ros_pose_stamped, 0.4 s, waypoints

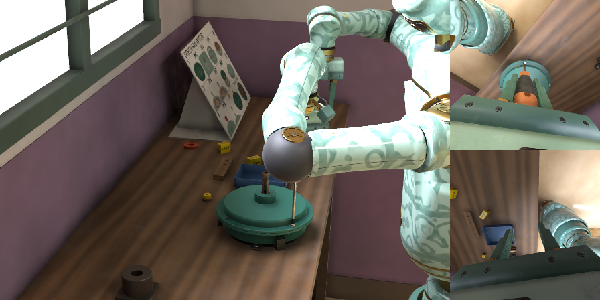R 380 -310 191, 0 0 -100, -99 -17 0, 52. L 387 121 200, 2 1 -100, 87 49 2, 31. Base. Camera 243 1558 801, 19 -91 -37, -98 -21 1
right_pose: {position: {x: 0.3805, y: -0.3100, z: 0.1915}, orientation: {x: -0.764, y: 0.645, z: 0.000, w: 0.001}}
right_gripper: {position: 0.0523}
left_pose: {position: {x: 0.3866, y: 0.1210, z: 0.2004}, orientation: {x: 0.505, y: 0.863, z: 0.010, w: 0.003}}
left_gripper: {position: 0.0315}
base: {forward: 0.0000, left: 0.0000, turn_left: 0.000}

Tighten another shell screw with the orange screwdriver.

right_pose: {position: {x: 0.3809, y: -0.3103, z: 0.1912}, orientation: {x: -0.764, y: 0.645, z: 0.000, w: 0.001}}
left_pose: {position: {x: 0.3824, y: 0.1208, z: 0.2051}, orientation: {x: 0.094, y: 0.996, z: 0.008, w: 0.007}}
left_gripper: {position: 0.0226}
base: {forward: -0.0002, left: -0.0001, turn_left: 0.000}
